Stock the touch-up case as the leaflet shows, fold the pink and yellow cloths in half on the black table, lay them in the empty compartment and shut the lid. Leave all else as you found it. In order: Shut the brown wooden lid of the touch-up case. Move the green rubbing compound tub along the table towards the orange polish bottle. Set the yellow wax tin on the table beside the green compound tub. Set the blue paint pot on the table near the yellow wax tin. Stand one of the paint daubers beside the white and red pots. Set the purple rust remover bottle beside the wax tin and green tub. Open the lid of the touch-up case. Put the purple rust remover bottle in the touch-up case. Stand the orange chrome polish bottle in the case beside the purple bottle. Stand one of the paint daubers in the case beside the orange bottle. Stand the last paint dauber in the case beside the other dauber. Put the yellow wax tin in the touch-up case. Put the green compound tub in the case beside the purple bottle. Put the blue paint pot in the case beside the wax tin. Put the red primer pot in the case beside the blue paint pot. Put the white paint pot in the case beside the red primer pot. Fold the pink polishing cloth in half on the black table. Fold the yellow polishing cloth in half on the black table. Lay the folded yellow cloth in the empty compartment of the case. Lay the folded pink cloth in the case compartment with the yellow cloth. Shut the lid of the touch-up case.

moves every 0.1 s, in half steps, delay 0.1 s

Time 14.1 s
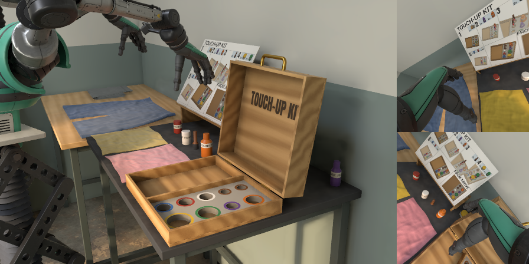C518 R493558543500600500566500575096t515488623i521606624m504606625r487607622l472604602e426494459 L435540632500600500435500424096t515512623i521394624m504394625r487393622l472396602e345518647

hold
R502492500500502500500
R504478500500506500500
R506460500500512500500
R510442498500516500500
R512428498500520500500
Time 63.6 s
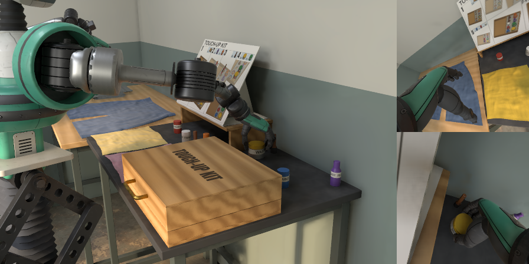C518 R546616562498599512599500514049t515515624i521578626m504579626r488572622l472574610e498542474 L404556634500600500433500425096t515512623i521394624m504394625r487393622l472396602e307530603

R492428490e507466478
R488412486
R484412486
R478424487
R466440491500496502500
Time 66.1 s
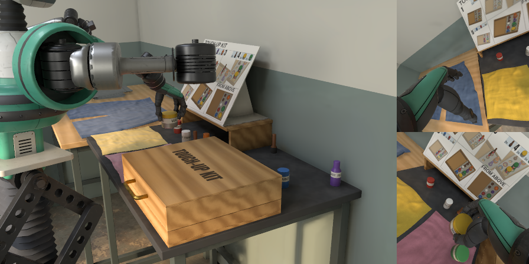C518 R470591573492599509576501565049t515515624i521578626m504579626r488572622l472574610e498533479 L404556634500600500433500425096t515512623i521394624m504394625r487393622l472396602e307530603

R463548517502488500500e491522530
R478556511
R488564506
R496566500
R500562498
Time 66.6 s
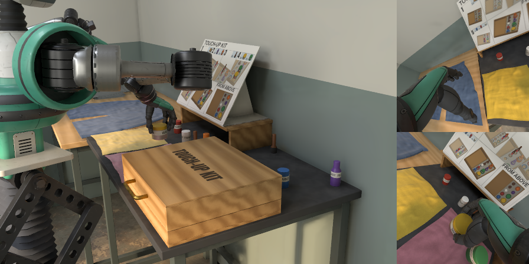C518 R461605577491599509570500572049t515515624i521578626m504579626r488572622l472574610e496539486 L404556634500600500433500425096t515512623i521394624m504394625r487393622l472396602e307530603

R500544500
R500528500500500500500
R500512500
hold
hold
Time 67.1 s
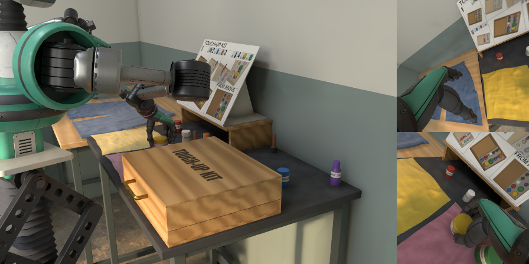C518 R461615577491599508570500572049t515515624i521578626m504579626r488572622l472574610e495545486 L404556634500600500433500425096t515512623i521394624m504394625r487393622l472396602e307530603

hold
R500502498
R500504498
R500506500
R500504500e500496504
R500504500
R500504500
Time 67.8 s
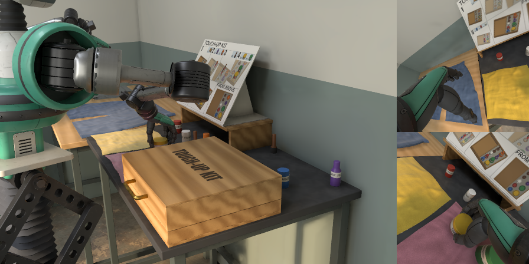C518 R461617577491599508570500572049t515515624i521578626m504579626r488572622l472574610e495545486 L404556634500600500433500425096t515512623i521394624m504394625r487393622l472396602e307530603

R500506500
R498506500
R498506498
R498506498
R500506500
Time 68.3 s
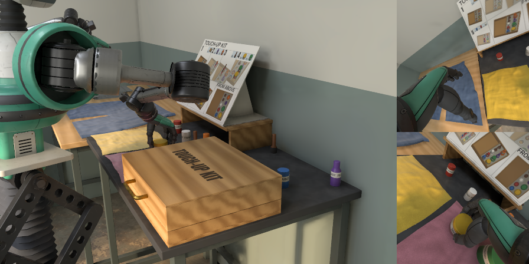C518 R461618577491599508570500572049t515515624i521578626m504579626r488572622l472574610e495545487 L404556634500600500433500425096t515512623i521394624m504394625r487393622l472396602e307530603

R500498500
hold
hold
hold
hold
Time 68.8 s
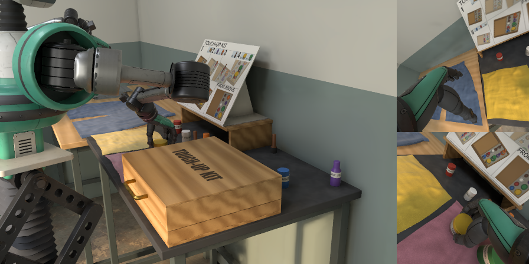C518 R461618577491599508570500572049t515514624i521578626m504579625r488572622l472574610e495545487 L404556634500600500433500425096t515512623i521394624m504394625r487393622l472396602e307530603

hold
R500500500t500515498i499493499m500494499
Rt500506500i500497500m500498500r500499500
Rt500499500i500501500m500501500r500501500
Rt500499500i500501500m500501500r500502500l500502500
Rt500499500i500502500m500502500r500503500l500503500
Rt500498500i500502500m500502500r500503500l500503500
Rt500496500i500506500m500505500r500506500l500506500
Rt500494500i500507500m500506500r500513500l500512500
Rt500496500m500504500r500511500
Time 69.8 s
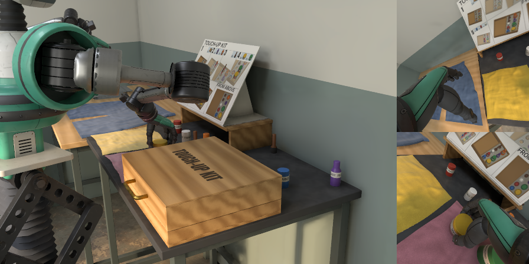C518 R461618577491599508570500572057t515510625i521582626m504583626r488577622l472579610e495545487 L404556634500600500433500425096t515512623i521394624m504394625r487393622l472396602e307530603

hold
hold
hold
R500488498t500502500m500499500r500499500
R500472498t500503500l500499500
R500452500t500509500i499497500m500498500
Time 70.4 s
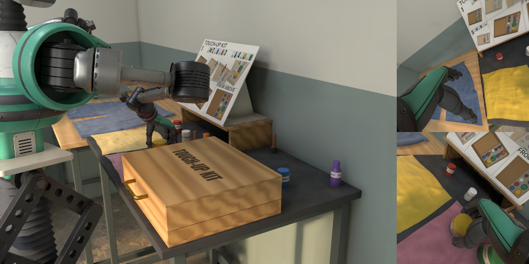C518 R461618577491599508570500572065t515507625i521587626m504587626r488587622l472588610e495545487 L404556634500600500433500425096t515512623i521394624m504394625r487393622l472396602e307530603

R500438500t500501500i500501500m500499500r500499500
R500428498t500498500i500499500l500499500e508464492
R502424496l499504499e508460490
R510430492
R518440487
